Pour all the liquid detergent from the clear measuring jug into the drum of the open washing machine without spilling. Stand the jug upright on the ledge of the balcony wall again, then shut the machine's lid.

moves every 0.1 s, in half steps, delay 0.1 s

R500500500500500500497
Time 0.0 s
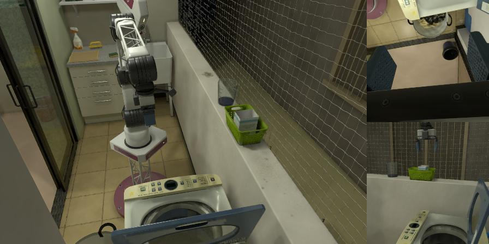C536 R464644458505600497519496402094e417596609

R505502506
R513506515502498496488
R531512535505496491500
R552520560509494487489
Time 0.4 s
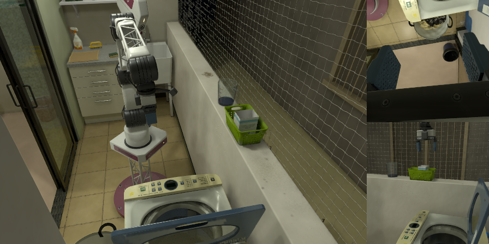C536 R467645460507600498520496402082e416595610

R570526580510492483500
R579528589512490479490
R581530595514490479500
R581530595514490479489
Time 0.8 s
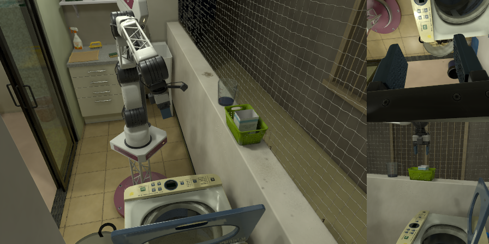C536 R481651477520598506526501403061e415595618

R583530595512490477500
R581530595512492477489
R581528597512492477500
R583530595512490477490
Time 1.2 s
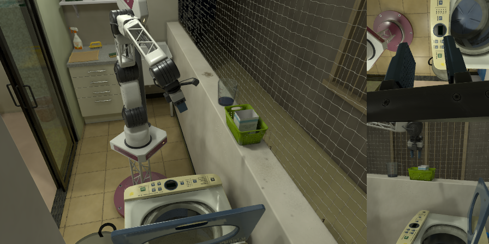C536 R499658498534593516532505406039e413594628

R583530595512490477500
R581528595512492477494
R581526595512492475500
R581530595512490475500
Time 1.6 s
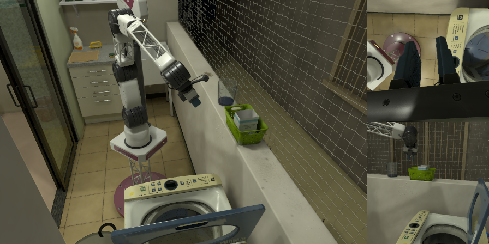C536 R516664518547584526540507408023e410595634

R581528595512492475500
R583528593510492475500
R581528595510492475500
R581528595510492475500
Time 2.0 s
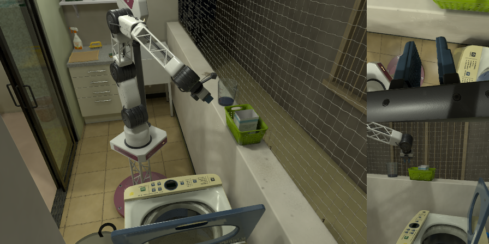C536 R533670538559573535547505412023e408595637

R581528595510494475500
R581526593510494475500
R577526589510494475500
R572524584508494477500
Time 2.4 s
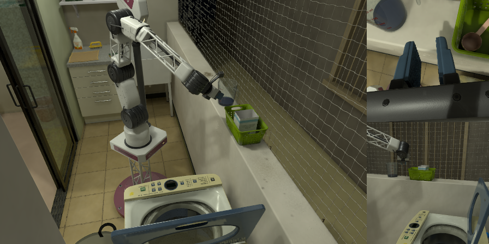C536 R550676558568559543551503414023e407596637

R556520565506496481500
R536512541503498488500
R520506520501498494500
hold
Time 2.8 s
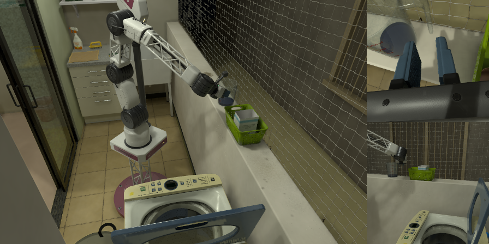C536 R560679570573549547554500416023e409597636

R502500502
hold
hold
R502504502
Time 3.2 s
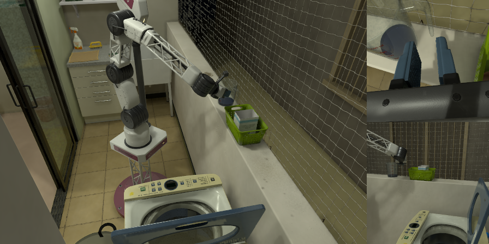C536 R561679571573549547554500416023e409597636

R507506505502500500500
R517514510
R528522516504500498500
R536528519
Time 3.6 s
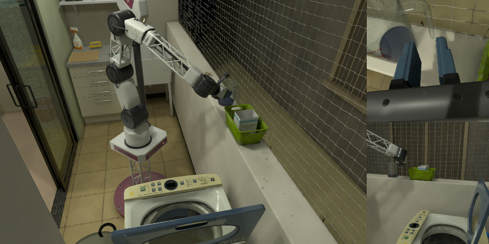C536 R563681572573548548554501416023e410597635

R538530523504500500500
R538530523506502499500
R534528521
R532524521
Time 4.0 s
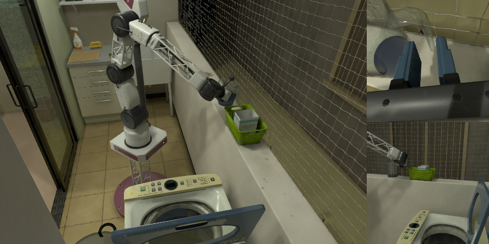C536 R571688577574546549554503416023e416598631

R530518519
R528516518
R526514516
R519512512
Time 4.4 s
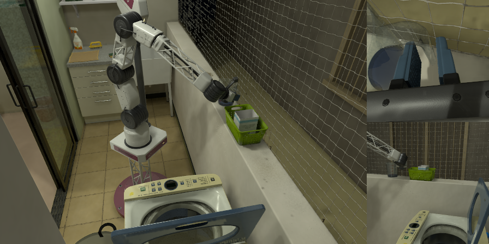C536 R578692581574546549554503416023e420599629

R511508509
R507504505
hold
hold
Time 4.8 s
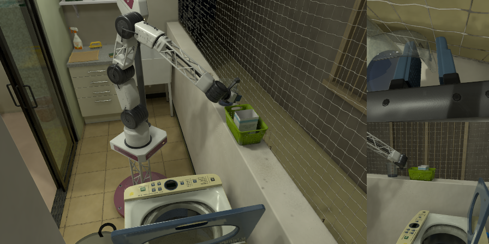C536 R580693583574546549554503416023e422599628

R500500500500500500496
hold
hold
R500500498500500500496
hold
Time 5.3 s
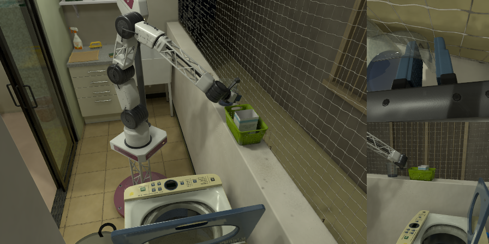C536 R580693583574546549554503416016e423599628

R500498500500500500496
hold
R500500500500500500497
hold
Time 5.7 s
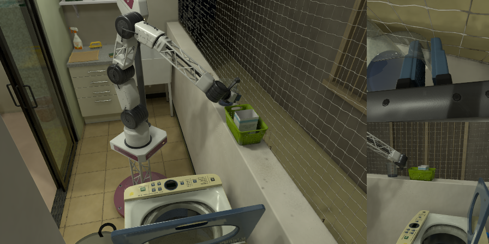C536 R580693582574546549554503416010e423599628

R500500500500500500497
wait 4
R498496500
R496488498
R486476497
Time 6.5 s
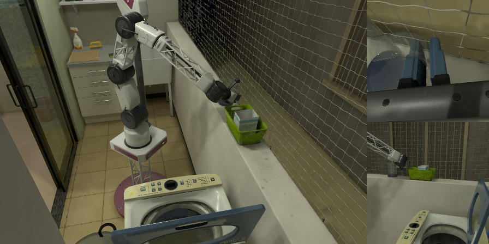C536 R580693583574546549554504416009e422599628

R471468493
R444468485502502500500
R418478477502504500500
R397488469502506500500
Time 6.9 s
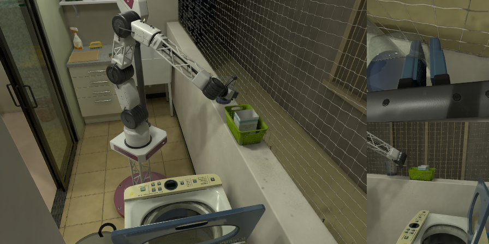C536 R573687581575545549553503415009e416598631

R388496466502506502500
R392502460502506502500
R401506449500506502500
R421514429500508500500
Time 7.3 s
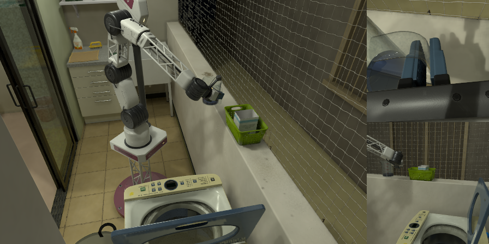C536 R551686573577545546550503413009e403598641

R441520407502508500500
R458526393502508502500
R465528385502508502500
R469530382502510500500
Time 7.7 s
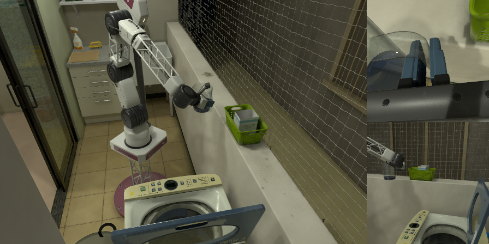C536 R537690555579545541545503411009e405598640

R469532382502510500500
R469530380502508502500
R469532380502508502500
R469530380500510500500
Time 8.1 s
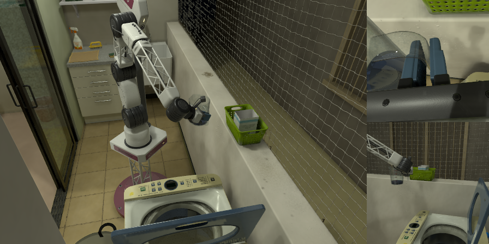C536 R531696530581545537540503408009e414599627

R469530382502510500500
R469530382502510500500
R471532380502510502500
R469532380502508502500
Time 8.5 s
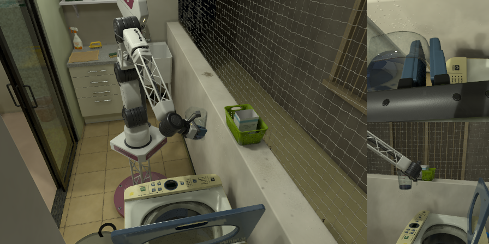C536 R524702505583545532534503406009e421601611

R469532380502508500500
R469530380500510500500
R469530382498510500500
R469530380494508499500
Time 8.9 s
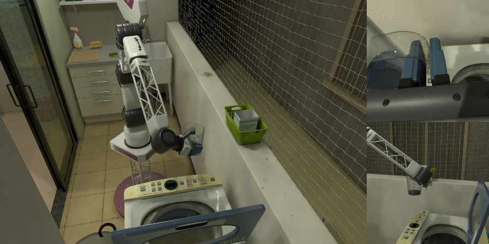C536 R517708480585546526528503404009e426606592

R469532380488508497500
R469530380478508496500
R469530378469508495500
R469530378467508493500
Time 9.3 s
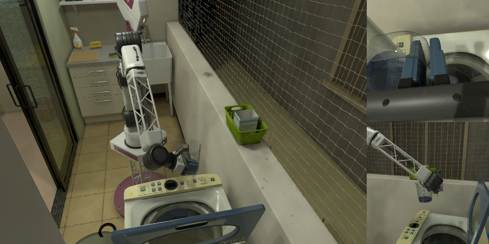C536 R511715455587546517523492403009e427612575

R467530379467508493500
R467528379467506493500
R469530380467506493500
R472530388469508493500
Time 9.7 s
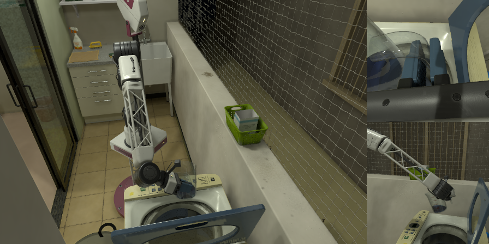C536 R504720430590544501518466408009e427620560

R473524400471508495500
R481516427480504496500
R488510457490502497500
R496506480
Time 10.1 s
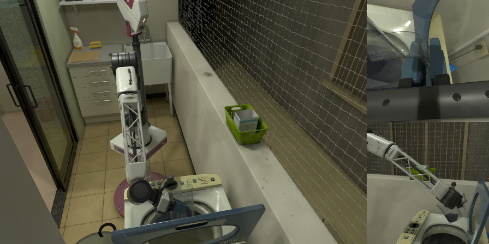C536 R498726408592538489512446417009e426629546

R499502494500502500500
hold
hold
R500498502498500500500
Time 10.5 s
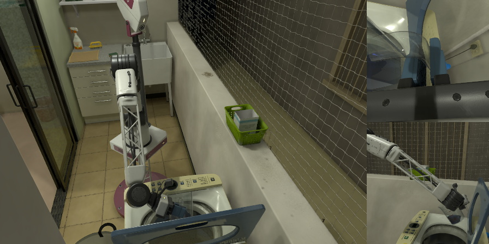C536 R498726407592538488512445417009e426629546

R500494502492500499500
R500488502484500497500
R500486504476500496500
R501486508469500495500
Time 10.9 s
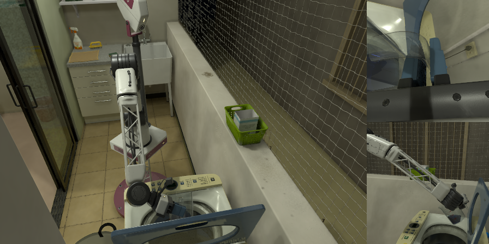C536 R498725407592536485511440421009e426628547

R499486510465500495500
R497488512465500495500
R497492514467500495500
R499496514472500497500
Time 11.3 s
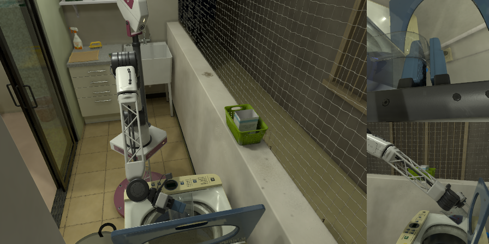C536 R498722409593528477509421439009e425627552

R499498514476500496500
R499500514478500496500
R497502514480500498500
R497506514482500498500
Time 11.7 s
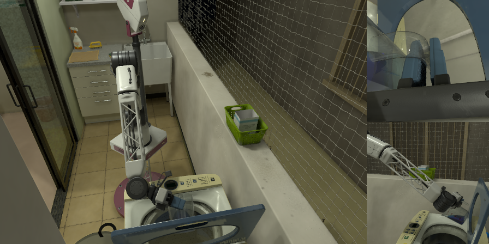C536 R498722412594520472506410456009e425628555

R499504514482500496500
R499508514480500496500
R497508516480500498500
R498508518480500498500
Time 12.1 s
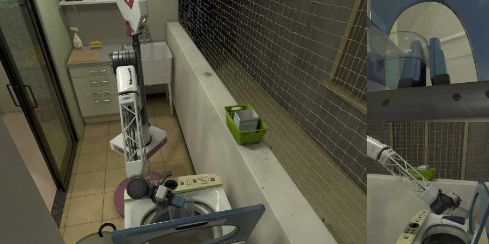C536 R498723415594513469504405470009e425629557

R498510518480498498500
R498512520480498498500
R496514522480500496500
R497510528480500496500
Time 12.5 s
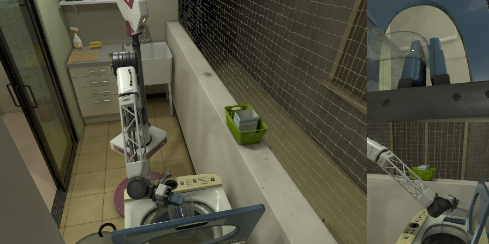C536 R497726419595507468503401485009e424630559

R497506532478500496500
R496500539472500497500
R494494545470500497500
R492492549467500495500
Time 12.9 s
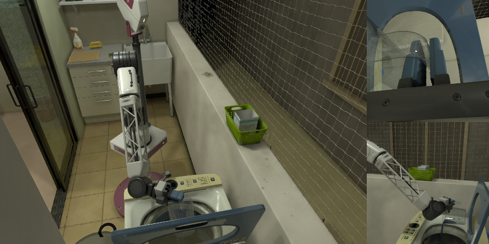C536 R496727426595499467500400503009e424631562

R493492551467500495500
R494498549469500495500
R496498543472500497500
R497500530480500498500
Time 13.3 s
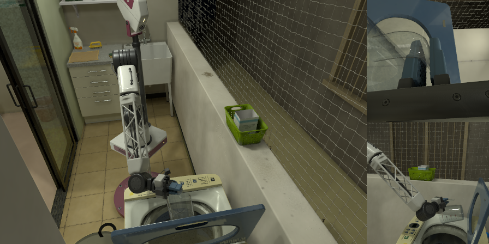C536 R495726436594488469496404527009e423630568

R498498518488498497500
R499500508
hold
hold
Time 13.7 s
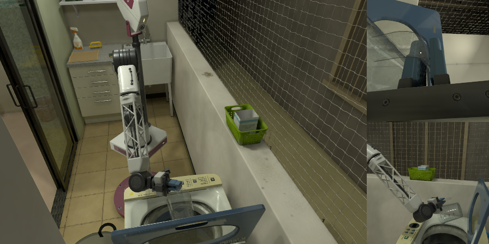C536 R494726441594483471494407537009e422631570

hold
R500500500498500500500
hold
hold
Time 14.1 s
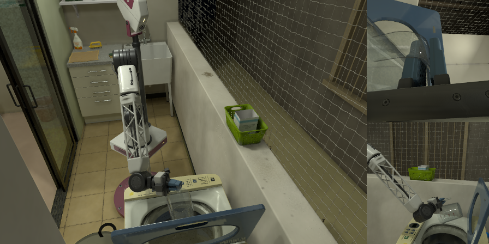C536 R494726441594483471495407537009e422631570

hold
hold
hold
hold
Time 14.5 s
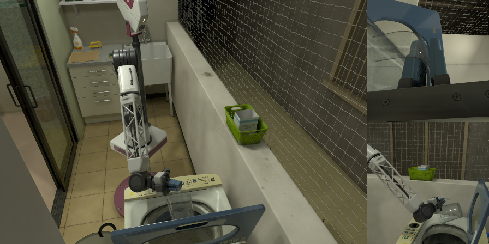C536 R494726441594483471495407537009e422631570

hold
hold
hold
hold
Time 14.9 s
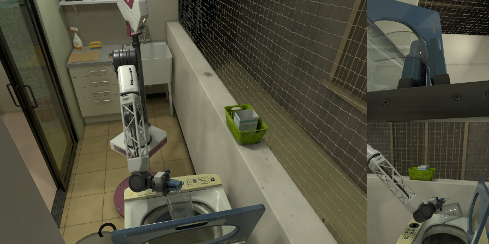C536 R494726441594483471495407537009e422631570

hold
hold
hold
hold
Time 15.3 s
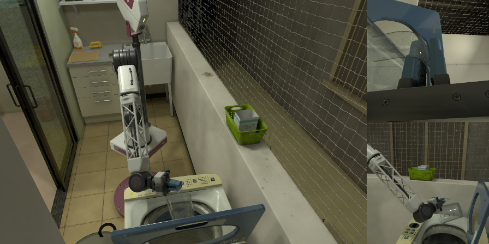C536 R494726441594483471495407537009e422631570

hold
hold
R501500490506500501500
R504500476514500503500
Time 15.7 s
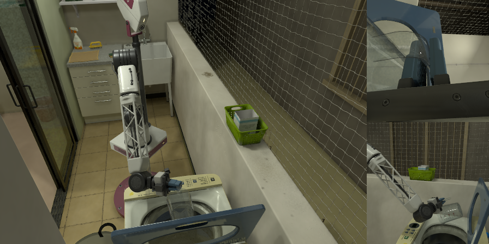C536 R494726441594483471495407537009e422631570

R506500453528500503500
R508502433543500506500
R511498423555500507500
R511492423559502509500
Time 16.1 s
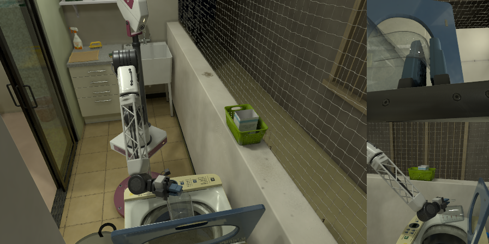C536 R495726432595492469498401517009e423630566

R512482437561502508500
R514474457561500508500
R517466484561500508500
R517460508559500509500
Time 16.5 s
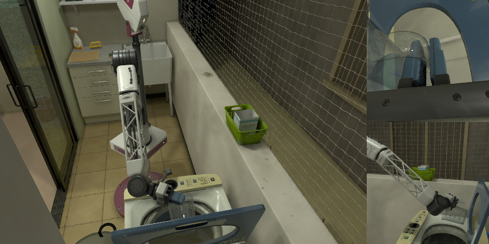C536 R498723418594513470504404472009e425628559

R522462540553500509500
R526466568549498508500
R531468598543494508500
R533474617539492508500
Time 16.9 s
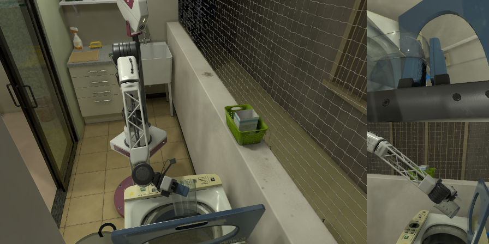C536 R503715426593530479510423437009e425619567

R536474627537492509500
R536476631537492509500
R536476631539492508500
R536476631539492508500
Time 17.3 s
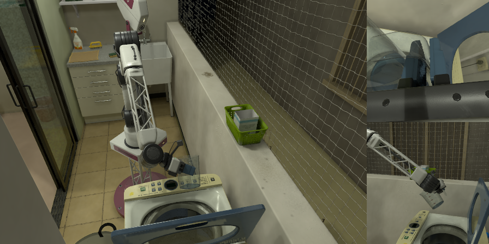C536 R510710452591540493518445418009e424610584

R536474631537492509500
R534474631537490509500
R536474631539490508500
R536472631539492508500
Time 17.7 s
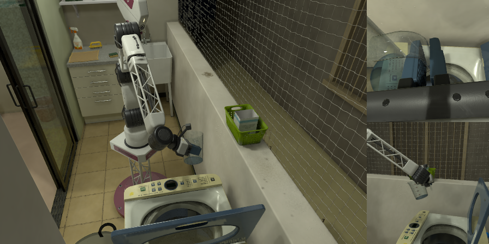C536 R517705479588546510525471408009e423604600

R534474631537492509500
R534472631531490507500
R536474631522488504500
R536472629514488503500
